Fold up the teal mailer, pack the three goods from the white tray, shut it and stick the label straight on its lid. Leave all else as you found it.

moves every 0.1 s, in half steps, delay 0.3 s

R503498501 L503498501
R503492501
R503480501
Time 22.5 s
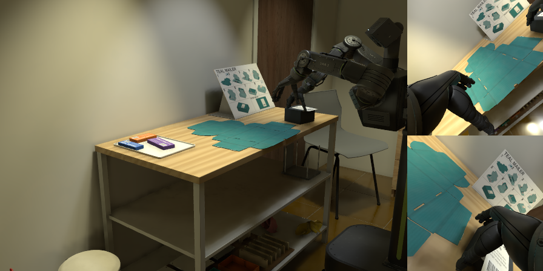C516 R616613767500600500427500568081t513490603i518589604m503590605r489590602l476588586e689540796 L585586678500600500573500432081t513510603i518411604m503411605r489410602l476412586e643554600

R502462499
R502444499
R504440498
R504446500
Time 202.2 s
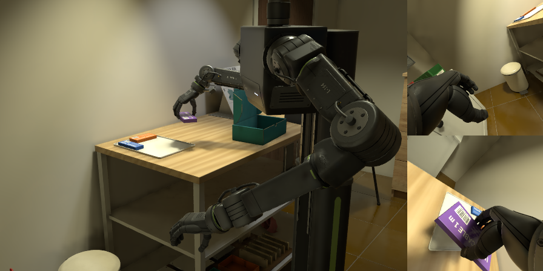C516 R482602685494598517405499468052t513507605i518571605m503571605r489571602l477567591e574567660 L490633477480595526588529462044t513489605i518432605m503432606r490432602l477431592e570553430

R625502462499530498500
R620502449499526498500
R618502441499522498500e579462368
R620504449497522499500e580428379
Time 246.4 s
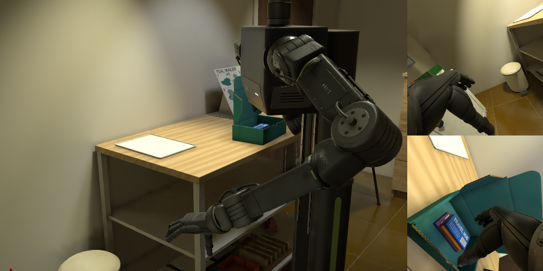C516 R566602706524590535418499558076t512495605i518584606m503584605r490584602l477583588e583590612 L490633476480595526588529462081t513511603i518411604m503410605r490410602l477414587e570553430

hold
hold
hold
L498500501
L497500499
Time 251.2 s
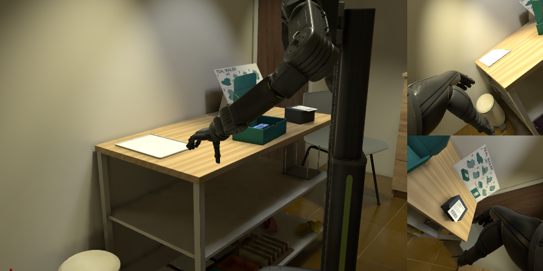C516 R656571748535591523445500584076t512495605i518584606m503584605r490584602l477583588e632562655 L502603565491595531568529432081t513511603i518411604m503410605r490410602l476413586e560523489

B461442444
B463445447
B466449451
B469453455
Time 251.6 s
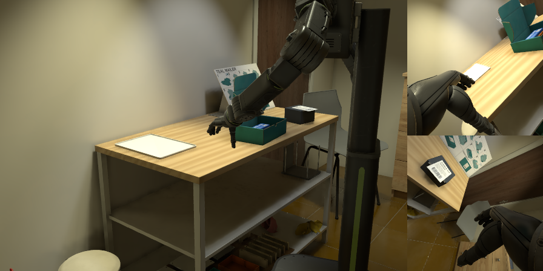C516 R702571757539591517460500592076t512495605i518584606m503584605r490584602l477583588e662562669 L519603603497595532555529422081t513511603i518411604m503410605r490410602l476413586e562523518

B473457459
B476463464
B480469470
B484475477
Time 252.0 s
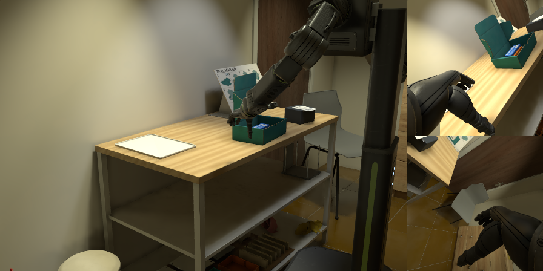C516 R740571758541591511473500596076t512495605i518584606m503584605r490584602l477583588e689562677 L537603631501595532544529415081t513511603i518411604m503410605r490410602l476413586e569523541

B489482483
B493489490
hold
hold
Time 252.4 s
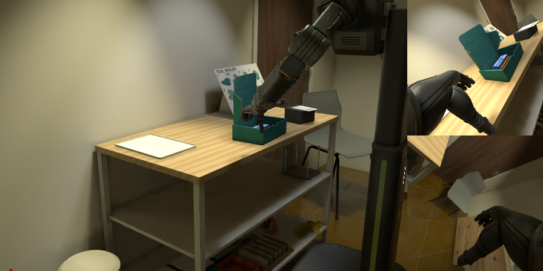C516 R762571756541591508481500598076t512495605i518584606m503584605r490584602l477583588e706562680 L550603646503595532537529411081t513511603i518411604m503410605r490410602l476413586e574523556

hold
hold
hold
hold
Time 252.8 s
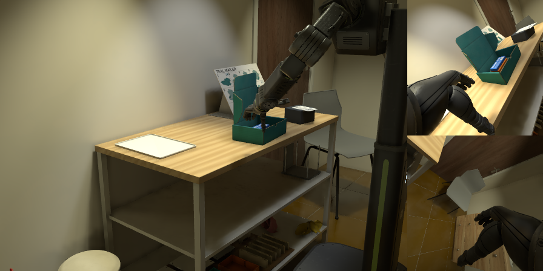C516 R765571756542591508482500598076t512495605i518584606m503584605r490584602l477583588e710562680 L551603648504595532536529411081t513511603i518411604m503410605r490410602l476413586e575523558

L505494513502498504500
L506488528506496506500
L511476558513490511500
L515464583518486516500
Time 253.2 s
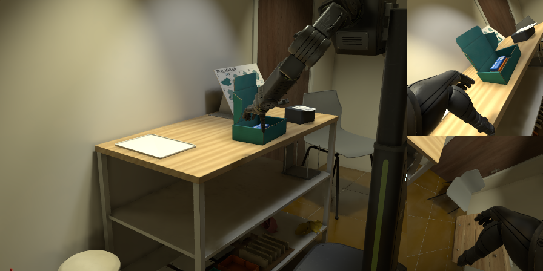C516 R765571756542591508482500598076t512495605i518584606m503584605r490584602l477583588e710562680 L551603648504595532536529411081t513511603i518411604m503410605r490410602l476413586e575523558

L521454607525482521500
L525450618526482522500
L527448624527480524500
L526446627528480526500
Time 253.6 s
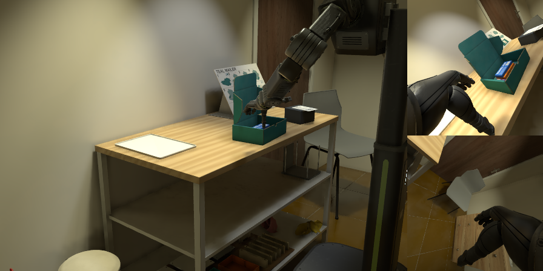C516 R765571756542591508482500598076t512495605i518584606m503584605r490584602l477583588e710562680 L553599658495592539539538416081t513511603i518411604m503410605r490410602l476413586e574525560

L526446627529480525500e536612574
L526446627529480525500e542612586
L526448627529480525500e550610600
L526448627528480526500e558604612
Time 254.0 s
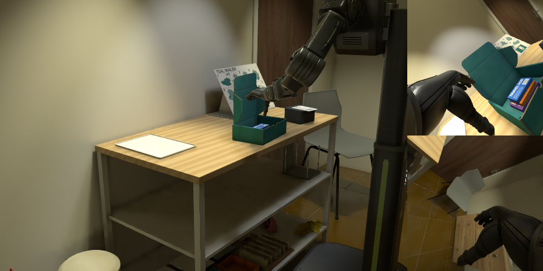C516 R765571756542591508482500598076t512495605i518584606m503584605r490584602l477583588e710562680 L557590679477583551541556428081t513511603i518411604m503410605r490410602l476413586e576539568

L526448627529480525500e564594622
L527448624529480525500e563580629
L525452618527480524500e559564630
L522456608523482522500e549546624
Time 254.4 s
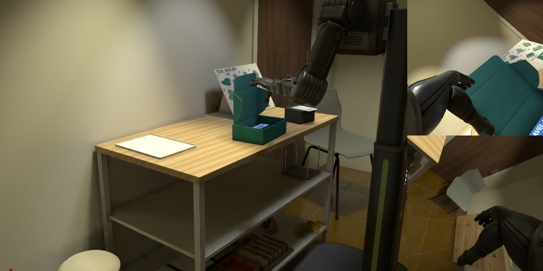C516 R765571756542591508482500598076t512495605i518584606m503584605r490584602l477583588e710562680 L560580701459569560539573444081t513511603i518411604m503410605r490410602l476413586e583558584

L516466584518486517500e534528600
L512476560513490511500
L506488531508496507500
hold
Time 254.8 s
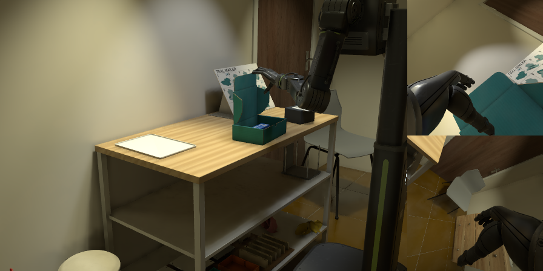C516 R765571756542591508482500598076t512495605i518584606m503584605r490584602l477583588e710562680 L564572721444552564534585460081t513511603i518411604m503410605r490410602l476413586e593570606

hold
hold
hold
hold
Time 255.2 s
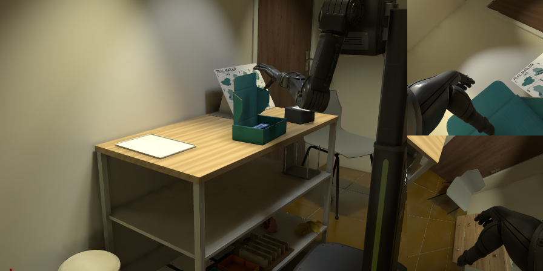C516 R765571756542591508482500598076t512495605i518584606m503584605r490584602l477583588e710562680 L565569727440547565531588465081t513511603i518411604m503410605r490410602l476413586e596572615

hold
L498500496
L498502496
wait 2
L499500498
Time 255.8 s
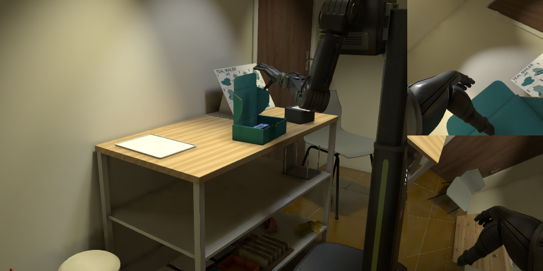C516 R765571756542591508482500598076t512495605i518584606m503584605r490584602l477583588e710562680 L565569727440547565531588465081t513511603i518411604m503410605r490410602l476413586e596572615

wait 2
R496500502
R485502515501496502500
R461508542504488507500
R431514574508476511500e501508527
R394520607511466517500e500510538
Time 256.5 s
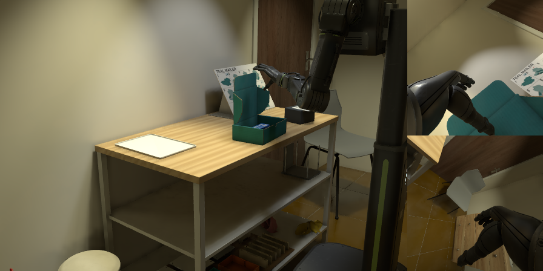C516 R765571756542591508482500598076t512495605i518584606m503584605r490584602l477583588e710562680 L565569727440547565531588465081t513511603i518411604m503410605r490410602l476413586e596572615

R353522632513456520500e500514550
R309518647516446525500e499516564
R269512648516438530500e497518574
R231502637516430534500e493516583
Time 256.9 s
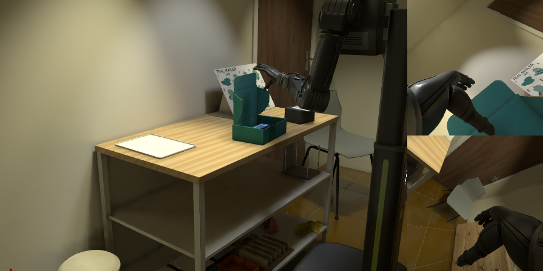C516 R755573767536592515472495596076t512495605i518584606m503584605r490584602l477583588e710563684 L565569727440547565531588465081t513511603i518411604m503410605r490410602l476413586e596571615

R199492611515424535500e490512590
R177480575513420536500e486508592
R167474533508418536500e484504593
R172470487503416535500e483500594
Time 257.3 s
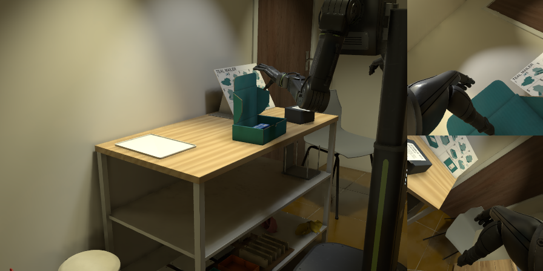C516 R719576793513594531444481580076t512495605i518584606m503584605r490584602l477583588e710566696 L565569727440547565531588465081t513511603i518411604m503410605r490410602l476413586e596572615

R189474443499416532500e482496589
R219478402496420527500e482492585
R258488372491424521500e485488577
R297498353487428514500e486486571
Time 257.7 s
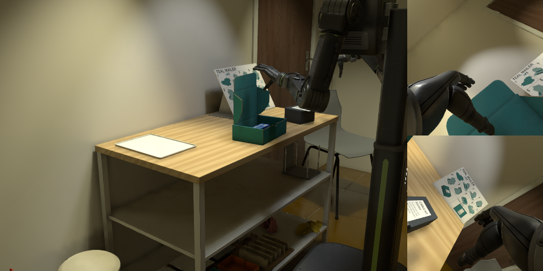C516 R663573803479592534419465546076t512495605i518584606m503584605r490584602l477583588e707567712 L565569727440547565531588465081t513511603i518411604m503410605r490410602l476413586e596571615

R341508345484434509500e488484566
R379518349484442504500e490484558
R414522362485452501500e494484547
R442522381486462499500e494484540
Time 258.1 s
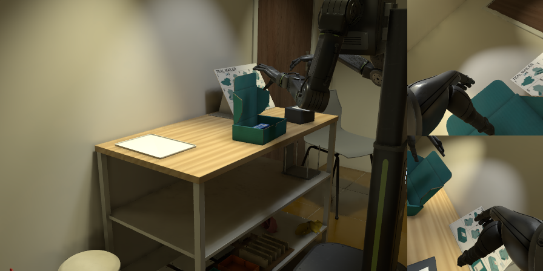C516 R618571785458589516411456509076t512495605i518584606m503584605r490584602l477583588e704565726 L565569727440547565531588465081t513511603i518411604m503410605r490410602l476413586e596571615

R464520404487470498500e496486530
R480516429489478497500e496490522
R491510457e498494513
R496504480
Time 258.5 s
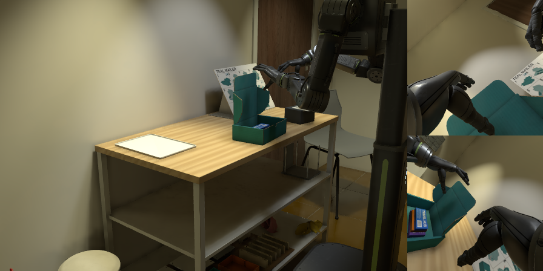C516 R600574761456589495412455486076t512495605i518584606m503584605r490584602l477583588e703563735 L565569727440547565531588465081t513511603i518411604m503410605r490410602l476413586e596572615

hold
R500498496500498500500
hold
hold
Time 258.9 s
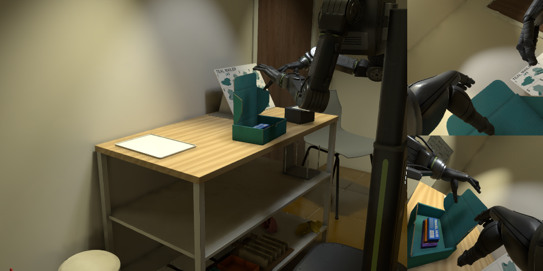C516 R597577752458590487412456480076t512495605i518584606m503584605r490584602l477583588e703561737 L565570727440547565531588465081t513511603i518411604m503410605r490410602l476413586e596571615

L487500505
L472500515
L449502532
L434504542
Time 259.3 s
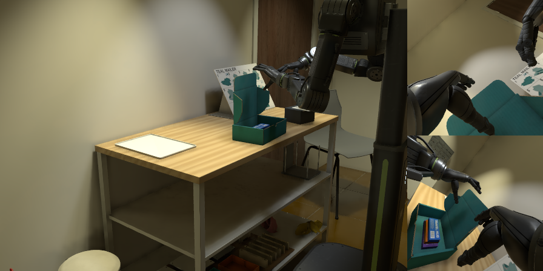C516 R597577751458590486413456479076t512495605i518584606m503584605r490584602l477583588e703561738 L565570727440547565531588465081t513511603i518411604m503410605r490410602l476413586e596571615

L431510544
L440514537501500497500
L464524522
L491532505
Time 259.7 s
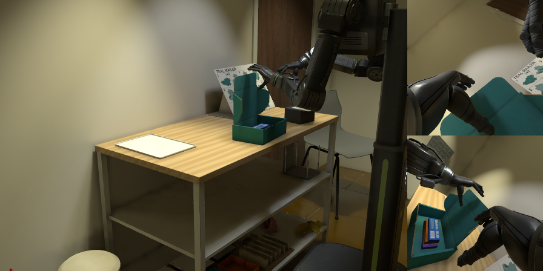C516 R597577751458590487413456479076t512495605i518584606m503584605r490584602l477583588e702561738 L558570732440547565531588465081t513511603i518411604m503410605r490410602l476413586e593571620

L517530486501500502500
L535520472
L545512466502500504500
L547514465
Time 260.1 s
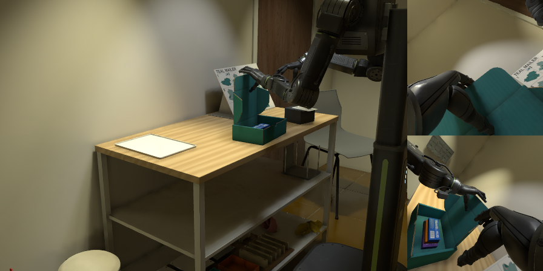C516 R597577751458590487413456479076t512495605i518584606m503584605r490584602l477583588e703561738 L550574737440547565532588466081t513511603i518411604m503410605r490410602l476413586e589569625

L544516467505500504500i500504502
L540520469507500505500i500505502
L536526474511500508500i500507503
L533532477512500509500i499508503
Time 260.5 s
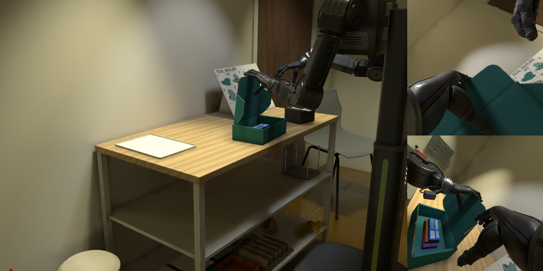C516 R597576751458590487413456479076t512495605i518584606m503584605r490584602l477583588e703561738 L557577733439545565531589466081t513511603i518407603m503410605r490410602l476412586e592571621

L526540481513500511500i499509503
L521548484514500513500i499510504
L513554491514500513500i500512504l499503502
L508558493513500511500i500513504
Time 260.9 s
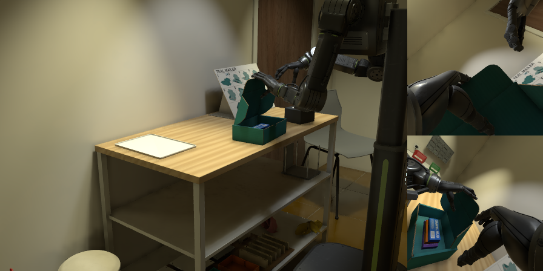C516 R597576751458590487413456479076t512495605i518584606m503584605r490584602l477583588e702561738 L563579728437539568526592472081t513511603i518406602m503410605r490410602l477410585e594571617

L502556499513500511500i499513504l499505503
L504554498512500509500
L504550498511502508500
L503546496508502507500i500503501
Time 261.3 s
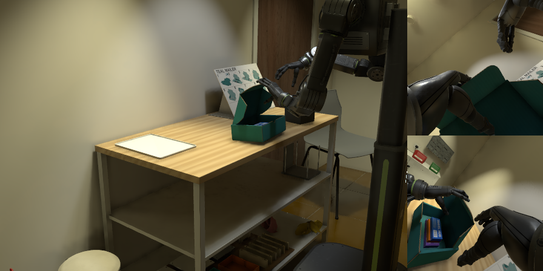C516 R597576751458590487413456479076t512495605i518584606m503584605r490584602l477583588e702561738 L567586725434527570518596480081t513511603i518411604m503410605r490410602l477411585e594571619

L501540497i500502501l499500500
L499532498i500503501
Li500504501
L497506499l500496498
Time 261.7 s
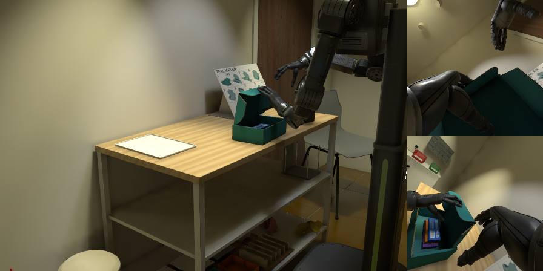C516 R597577751458590487413456479076t512495605i518584606m503584605r490584602l477583588e702561738 L568594725433519572513598486081t513511603i517414605m503410605r490410602l477415588e595571626

L496484502498498496500
L494464501494498494500i500503501m500502501
L495440496490500490500i500501500
L500424487486500487500
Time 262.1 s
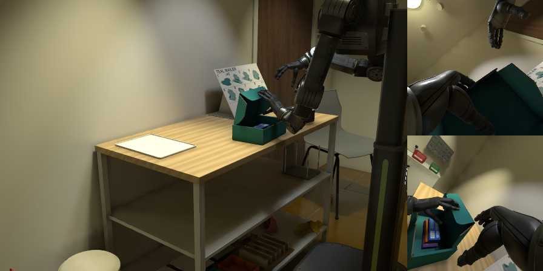C516 R597577751458590487413456479076t512495605i518584606m503584605r490584602l477583588e702561738 L568598725433517572511599487081t513511603i517413605m503409605r490410602l476416588e595571629

L508416464486500487500i501499499
L516422441487502489500i501496499m500499500
L517438422488506491500i501494498
L513456415487510493500i500494498
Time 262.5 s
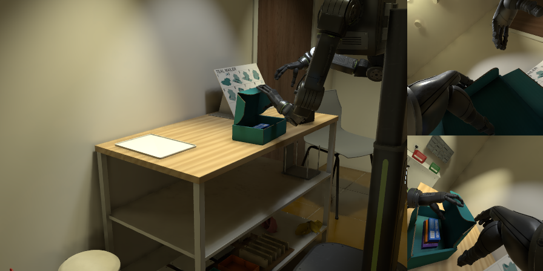C516 R597577752458590486413456479076t512495605i518584606m503584605r490584602l477583588e702561738 L567590726434524571517597482081t513511603i517416606m503411606r490410602l476412586e594571621

L497474420484514491500
L481484428478520489500
L468490438473524487500
L462492443470528487500
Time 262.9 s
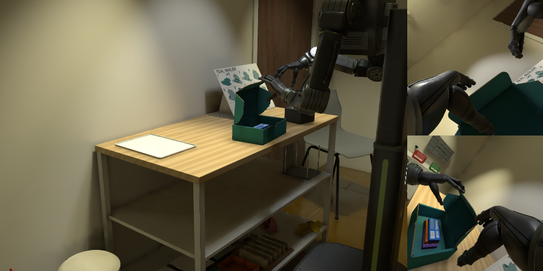C516 R597576751458590486413456479076t512495605i518584606m503584605r490584602l477583588e703561738 L569579715438535570522594474081t513511603i518414605m503410606r490410602l476412586e594569604

L460492447469528485500
L460492447469528485500
L461492449468528483500
L461492449468528483500
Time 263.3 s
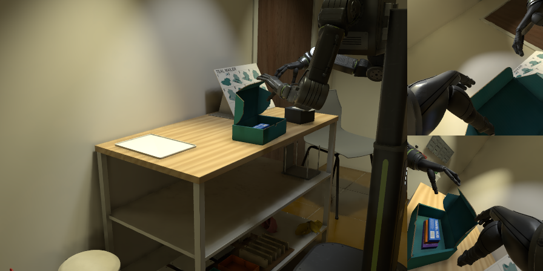C516 R597577751458590486413456479076t512495605i518584606m503584605r490584602l477583588e702561738 L565578703450550571524587457081t513511603i518412605m503410606r490410602l476412586e586561588

L459492449468528483500
L459494449468530483500
L458494452466530484500
L458494452467528486500
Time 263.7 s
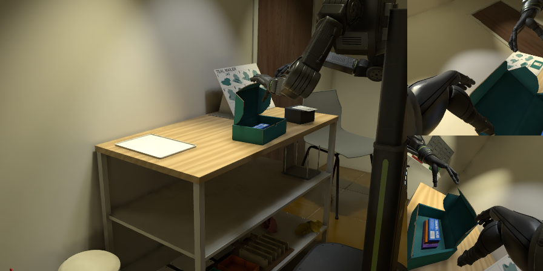C516 R597576751458590487413456479076t512495605i518584606m503584605r490584602l477583588e702561738 L559577695467567567523574437081t513511603i518412605m503410606r490410602l476412586e574548578

L462494455469526485500
L465494457474522485500
L472494465480518488500
L479496475485512492500
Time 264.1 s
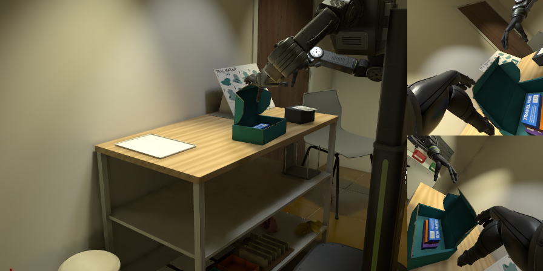C516 R597577751458590487413456479076t512495605i518584606m503584605r490584602l477583588e703561738 L552577686485581556517558420081t513511603i518412605m503410606r490410602l476412586e562529573

L490498485
L496498493
hold
hold
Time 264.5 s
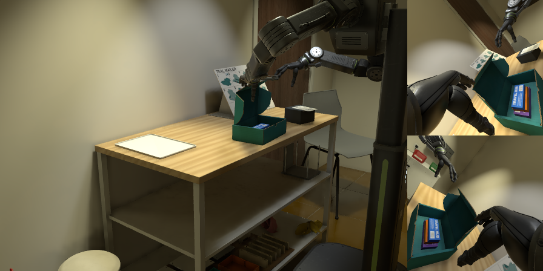C516 R597577751458590487413456479076t512495605i518584606m503584605r490584602l477583588e703561738 L547577680497589546510546412081t513511603i518412605m503410606r490410602l476412586e556515573

hold
hold
hold
L505498502
